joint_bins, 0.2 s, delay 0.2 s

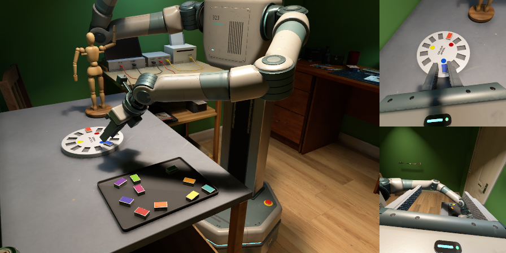R joints 69 49 -11 137 -72 67 25, 411 -118 530, 28 93 -22, 95 -31 -10, 128. L joints 77 22 -90 83 -84 44 -27, 688 -81 56, 11 -67 -74, -99 -16 0, 27. Torso joints 695. Base. Camera 1177 674 495, -70 -58 -42, -64 77 1

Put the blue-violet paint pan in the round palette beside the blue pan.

128 128 128 128 128 128 128 255 124 138 137 120 140 133 108 53 128 128 128 128
